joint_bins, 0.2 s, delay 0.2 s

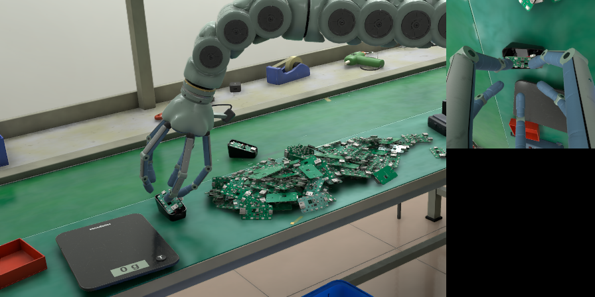R joints -50 29 -2 -1 -4 25 -70, 519 603 65, 29 27 -92, -56 82 7, 50, tips 0 -29 191, 28 -9 192, 19 27 191, -18 25 191, -32 -10 191. Torso joints 47. Camera -466 1131 549, 77 -53 -35, -58 -81 -8

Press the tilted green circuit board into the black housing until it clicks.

129 127 128 130 128 126 128 52 128 131 128 125 129 128 126 126 128 130 126 128 130 129 128 128
